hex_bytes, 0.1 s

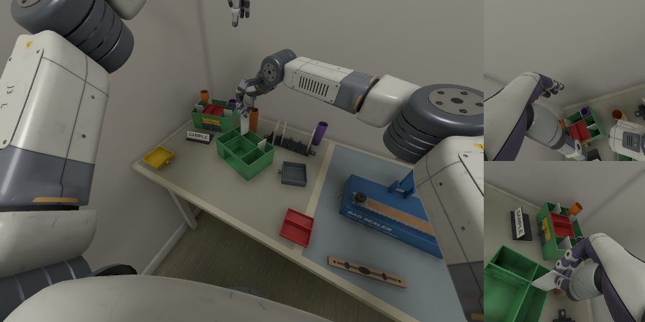R 10 360 550, -4 100 5, -62 -7 78, 0, tips 15 38 123, 25 49 125, 6 51 123, -10 42 56, -22 42 51. L -3 94 612, 0 100 0, -24 0 -97, 96, tips 15 12 123, 21 -106 124, 4 -106 125, -13 -107 122, -28 -104 102. Base. Head 14 49. Camera 535, 0 75 66, 100 0 0

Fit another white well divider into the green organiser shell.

8067F787D800800800FFF80080080080480C806800800800800800800800800800800800800800800800000800800800800800800800800800800800800800800800800800800800800
